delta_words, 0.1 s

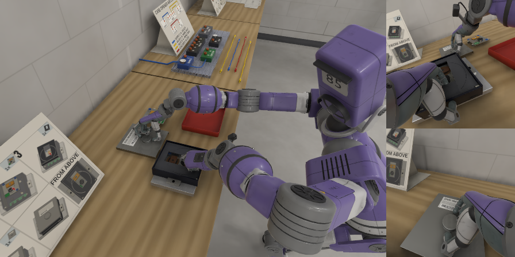R -170 730 679, -12 88 -45, -96 1 28, 32, tips 16 14 108, 16 79 108, 6 43 74, -10 40 66. L 41 708 533, 8 96 28, 96 0 -27, 25, tips 16 -19 107, 17 -75 107, 6 -44 64, -10 -42 57. Base. Camera 1603, 2 69 72, 100 -4 0

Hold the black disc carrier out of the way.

R down 2 open 2t499497500i500500500m500500500r500500500 L up 8 tipaway 0 close 15t501488497i501511496m500500499r500499499 B500500500
